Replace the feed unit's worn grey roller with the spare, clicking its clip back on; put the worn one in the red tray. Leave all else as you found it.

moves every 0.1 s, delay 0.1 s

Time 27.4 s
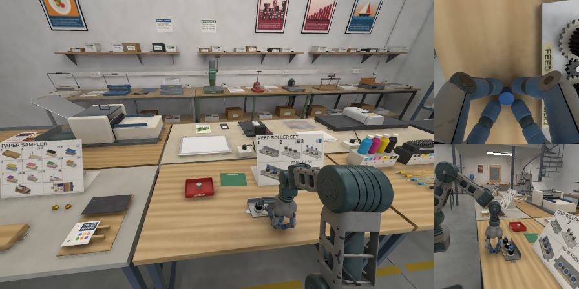C529 R569669371500600500571500571022t500480658i522500658m500522658r477500658e568560313

Rt500506500i494500500m500494500r506500500
Rt500501500i495500500m500499500r506500500
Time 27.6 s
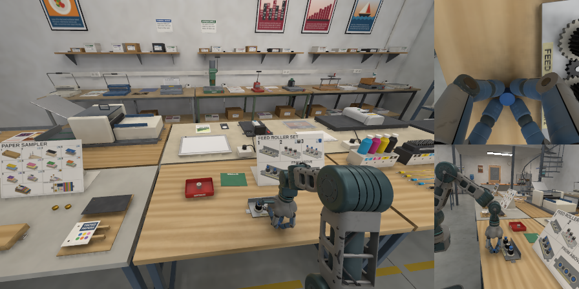C529 R569669371500600500571500571017t500483658i519500658m500520658r480500658e568560313

Rt500500499i499500500r506500500
Rt500509496i490500495m500488494r510500495
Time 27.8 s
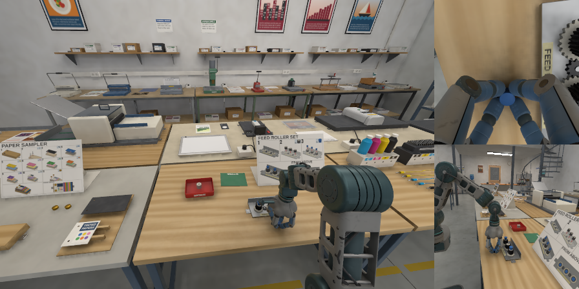C529 R569669371500600500571500571017t500484659i518500659m500520659r482500659e568560313

Rt500516492i480500488m500478488r519500488
Rt500520489i472500482m500470482r526500482
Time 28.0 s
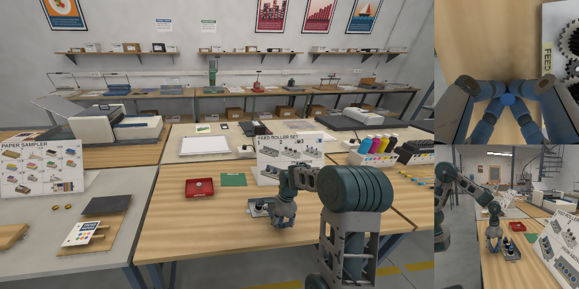C529 R569669371500600500571500571014t500485658i517500658m500518658r484500658e568560313

R500492500m500472483r525500484
R500478501i475500484r524500485
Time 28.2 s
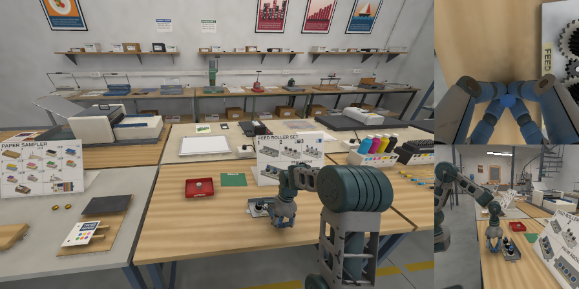C529 R569669371500600500571500571011t500487657i515500657m500517657r485500657e568560313

R499466507
R498459517
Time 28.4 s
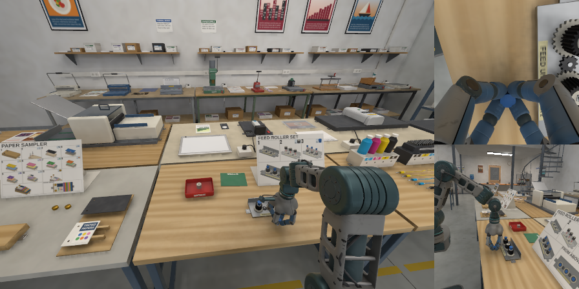C529 R569663372500600500571500571011t500487657i515500657m500517657r485500657e568559311

R496466530
R495482543
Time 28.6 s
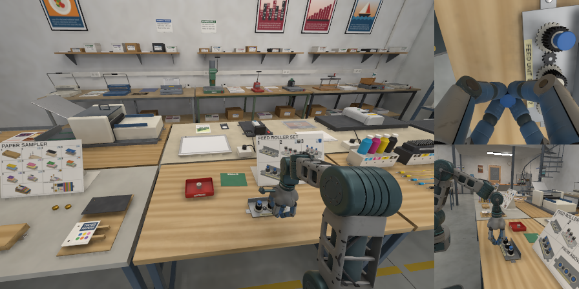C529 R569654376500600501571500571011t500487657i515500657m500517657r485500657e567558310

R495498544
R496509535
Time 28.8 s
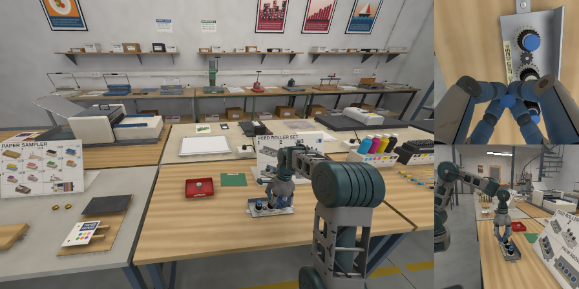C529 R568651385500600500571500571011t500487657i515500657m500517657r485500657e566559316

R497511520
R498507508
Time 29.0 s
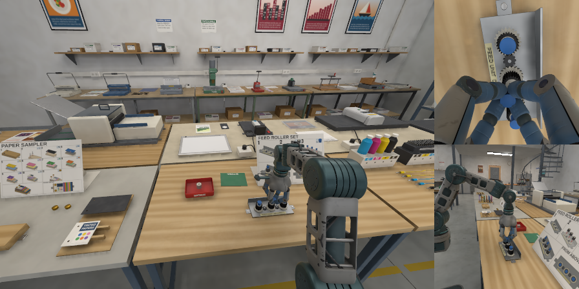C529 R567654391500600499571501571011t500487657i515500657m500517657r485500657e565562323

hold
R500500500
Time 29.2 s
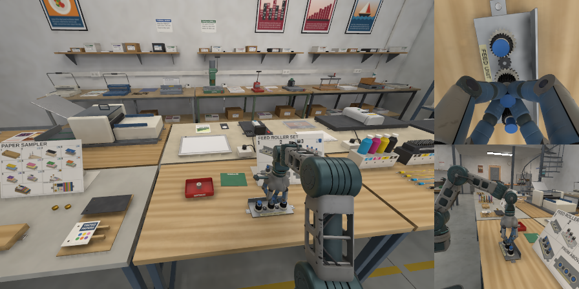C529 R567655393500600500571500571011t500487657i515500657m500517657r485500657e564563326

hold
R500501500
R499502499
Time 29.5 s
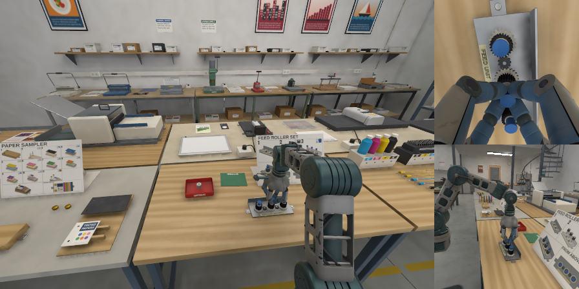C529 R567655393500600500571500571011t500487657i515500657m500517657r485500657e564563326

R499503499
R500503499
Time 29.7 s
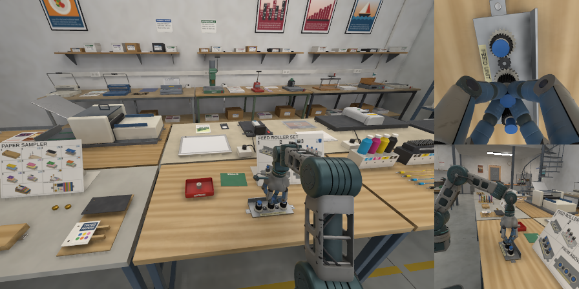C529 R567655393500600500571500571011t500487657i515500657m500517657r485500657e564563326

R500504500
R500504500
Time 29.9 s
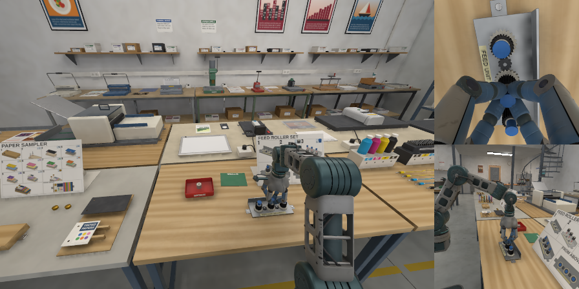C529 R566656392500600500571500571011t500487657i515500657m500517657r485500657e564563326

R500504500
R500504500
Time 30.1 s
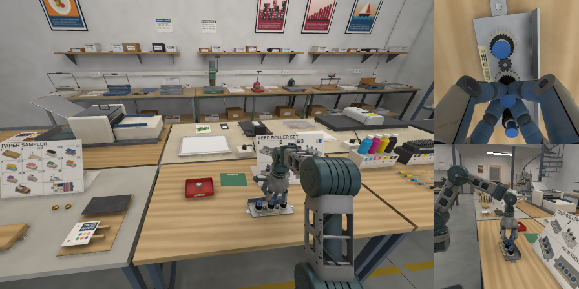C529 R566657393500600500571500571011t500487657i515500657m500517657r485500657e564563326

R500503500
hold
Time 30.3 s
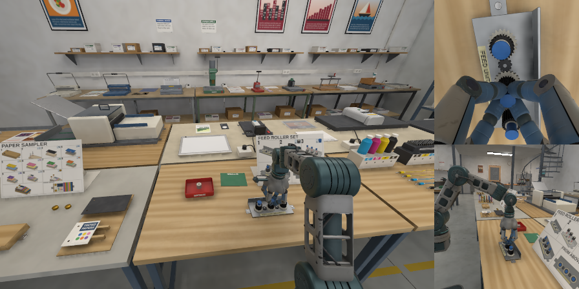C529 R566658393500600500571500571011t500487657i515500657m500517657r485500657e564564326

Rt500516491i475501484m501473484r524501485
R500501500i475501484m501473484r524501485
Ri475501484m501473484r524501485
Rt500508496i487500493m501486493r512500493
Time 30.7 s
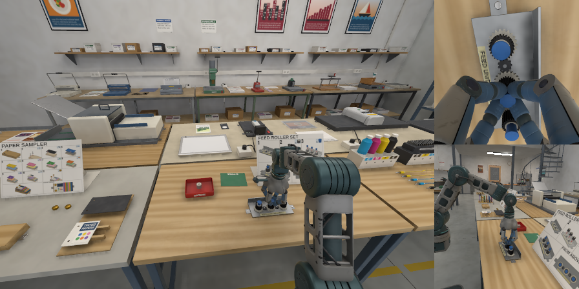C529 R566658393500600500571500571011t500487657i515500657m500517657r485500657e564564326

Rt500501500i501500500m500501500r499500500
Rt500498500i502500500m500502500r498500500
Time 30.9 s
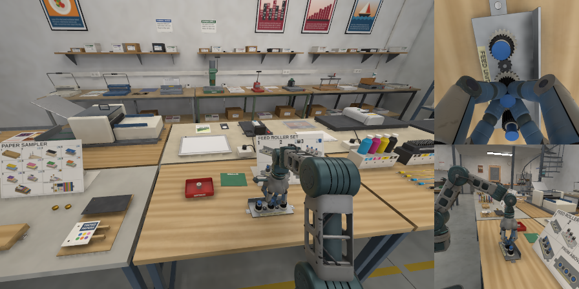C529 R566658393500600500571500571012t500487657i516500657m500517657r484500657e564564326

Rt500496500i504500500m500504500r496500500
Rt500490500i507500500m500507500r493500500
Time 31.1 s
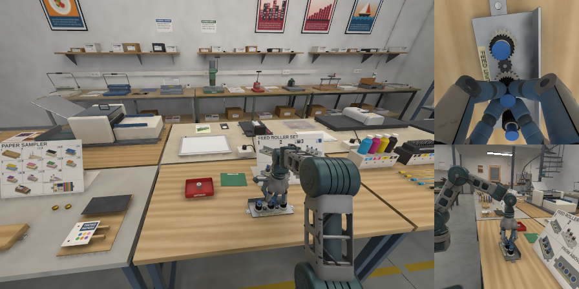C529 R566658393500600500571500571015t500485657i518500657m500519658r483500657e564564326

Rt500490500i507500500m500507500r493500500
Rt500494500i504500500m500503500r496500500
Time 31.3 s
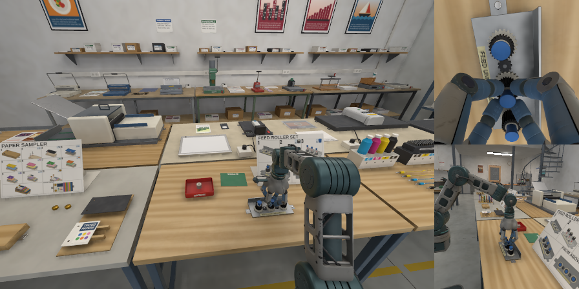C529 R566658393500600500571500571024t500480657i521500657m500523658r479500657e564564326

hold
R500497500
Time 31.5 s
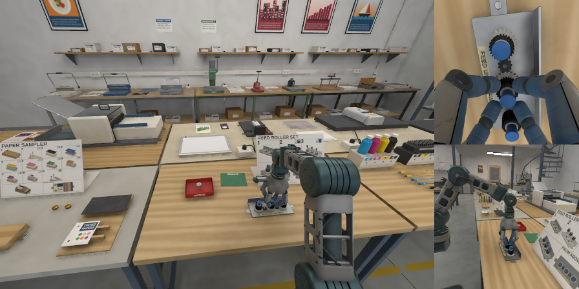C529 R566658393500600500571500571031t500476657i524500657m500525658r476500657e564564326

R501492501m500499500
R501487501
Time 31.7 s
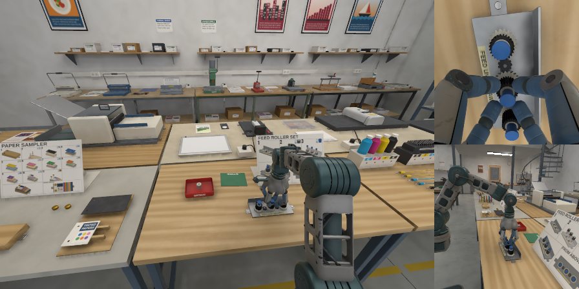C529 R566658392500600500571500571030t500476657i524500657m500525657r476500657e564564326

R500484501
R499487500
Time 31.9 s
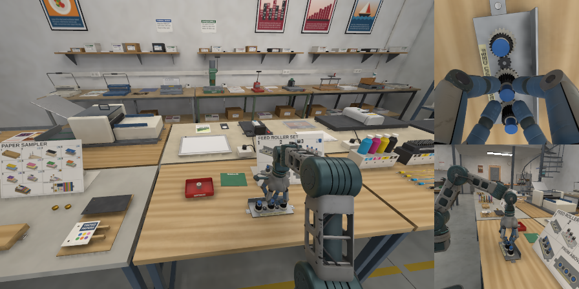C529 R567654393500600500571500571030t500476657i524500657m500524657r476500657e564563326

R500494500
hold
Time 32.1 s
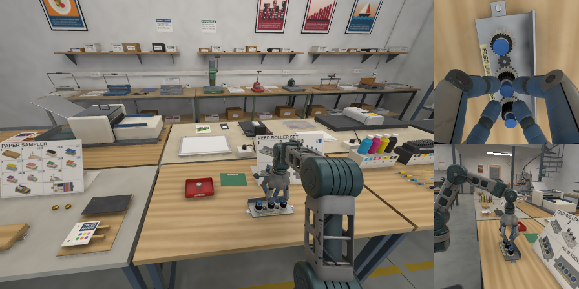C529 R567652393500600500571500571029t500476657i524500657m500524657r476500657e564562325

hold
hold
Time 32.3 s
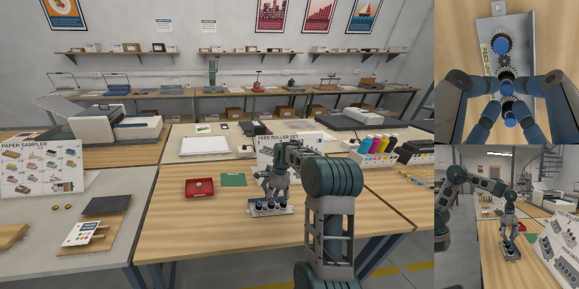C529 R567652393500600500571500571029t500476657i524500657m500524657r476500657e564562325

R500501500t500504500i496500500m500495500r504500500
hold
R500502500t500504500m500495500
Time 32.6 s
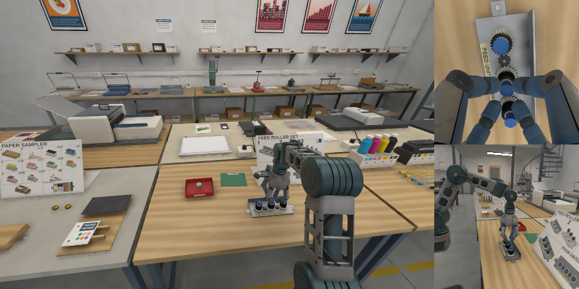C529 R567652393500600500571500571025t500478657i522500657m500522658r478500657e564562325

Rt500504500i496500500m500495500r504500500
R500502500t500504500i496500500m500495500r504500500
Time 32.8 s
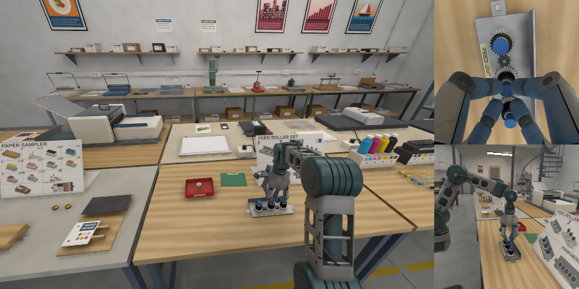C529 R567653393500600500571500571020t500480657i520500657m500519658r480500657e564563325

R500502500t500504500i496500500m500495500r504500500
R500504500t500504500i496500500m500495500r504500500
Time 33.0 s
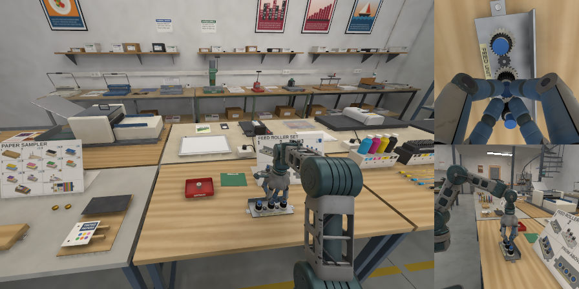C529 R567653393500600500571500571015t500483657i518500657m500516658r482500657e564563325

R500506500t500504500i496500500m500495500r504500500e503504501
R500508500t500505500i496500500m500495500r504500500
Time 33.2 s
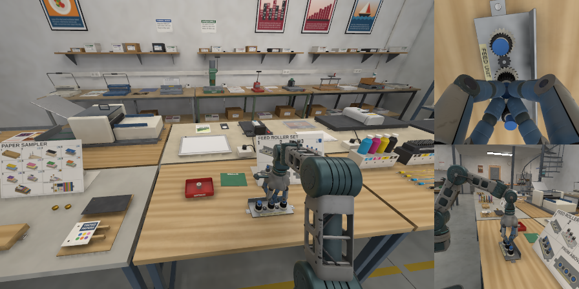C529 R567653393500600500571500571011t500484657i516500657m500514658r484500657e564563325

R500508499t500505500i496500500m500495500r499500500
R499509500t500505500i501500500m500494500
